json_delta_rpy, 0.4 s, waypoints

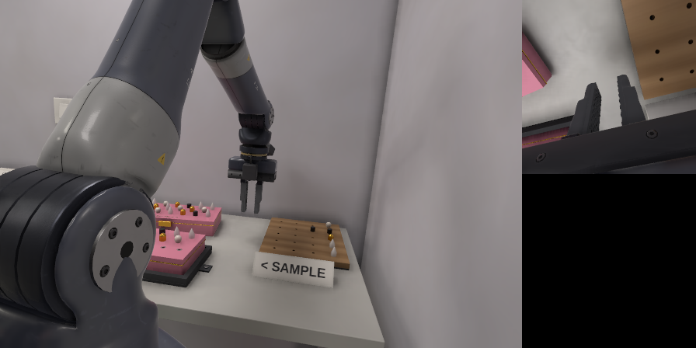R 520 126 954, 0 1 -100, 40 -92 -1, 21. Base. Camera -51 -260 1174, 83 52 -19, 54 -84 6

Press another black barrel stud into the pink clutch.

{"arm": {"position": {"x": 130.0, "y": -97.0, "z": -15.7}, "rotation": {"roll": -0.2, "pitch": -0.3, "yaw": 0.0}}, "base": {"forward": 0.2, "left": 0.0, "turn_left": 0.0}}
